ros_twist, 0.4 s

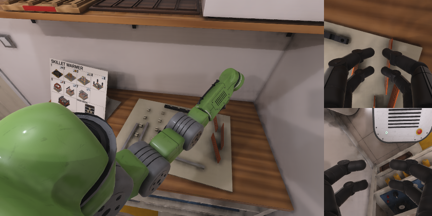R 173 -191 767, 0 0 -100, 0 100 0, 34, tips 19 -25 130, 18 25 131, -18 25 131, -18 -25 130. L 732 208 996, 25 20 -95, 60 -80 -1, 12, tips 19 14 147, 18 -14 147, -18 -14 147, -18 14 146. Base. Head 39 46. Camera 95 51 1599, 54 44 -72, 63 -77 0

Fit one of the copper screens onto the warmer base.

right_twist: {linear: {x: 0.000, y: 0.000, z: 0.000}, angular: {x: 0.00, y: 0.00, z: 0.00}}
right_gripper: {position: 0.034}
right_thumb: {thumb_x: 0.000, thumb_y: 0.000, thumb_z: 0.000}
right_index: {index_x: 0.000, index_y: 0.000, index_z: 0.000}
right_middle: {middle_x: 0.000, middle_y: 0.000, middle_z: 0.000}
right_ring: {ring_x: 0.000, ring_y: 0.000, ring_z: 0.000}
left_twist: {linear: {x: 0.049, y: -0.049, z: -0.064}, angular: {x: 0.01, y: -0.03, z: -0.12}}
left_gripper: {position: 0.012}
left_thumb: {thumb_x: 0.000, thumb_y: 0.000, thumb_z: 0.000}
left_index: {index_x: 0.000, index_y: 0.000, index_z: 0.000}
left_middle: {middle_x: 0.000, middle_y: 0.000, middle_z: 0.000}
left_ring: {ring_x: 0.000, ring_y: 0.000, ring_z: 0.000}
cmd_vel: {linear: {x: 0.000, y: 0.000}, angular: {z: 0.000}}
head: {pan: 0.00, tilt: 0.00}
